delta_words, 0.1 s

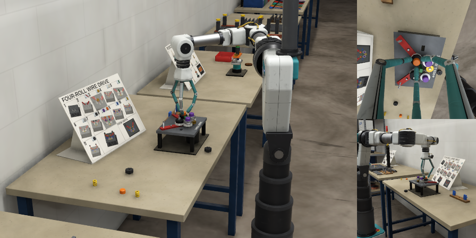R 17 786 2212, 0 100 0, 76 0 -65, 29, tips 0 -21 199, 18 10 199, -18 10 199. Base. Camera 927, 0 35 94, 100 1 0

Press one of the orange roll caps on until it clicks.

R up 9 near 1 open 2t500499500i501500500m499500500 B500500500
